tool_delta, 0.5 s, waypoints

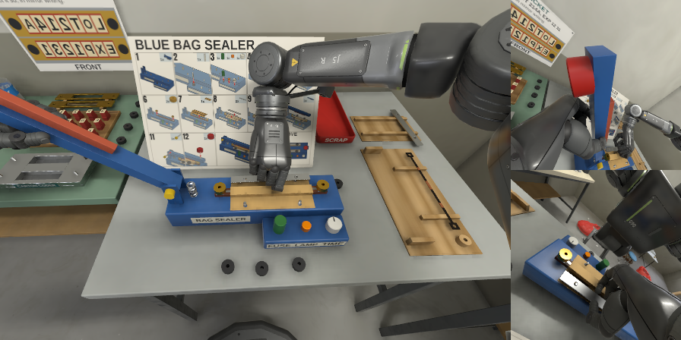R 42 381 288, -7 100 -1, 5 -1 -100, 5, tips 18 31 107, 18 60 108, 6 44 67, -10 41 59, -21 40 53. L -291 205 246, 98 17 4, 4 0 -100, 16, tips 15 -25 124, 15 -66 126, 6 -45 62, -10 -43 55, -22 -41 51. Base. Head -4 40. Camera 447, 1 77 64, 100 -1 0

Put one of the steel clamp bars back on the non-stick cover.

R500500501500500500504t500496500i500503500m500500500r500500501l500500500 L501500500500500500485t503485496i502516496m500500500r500500500l500500500 B500500500
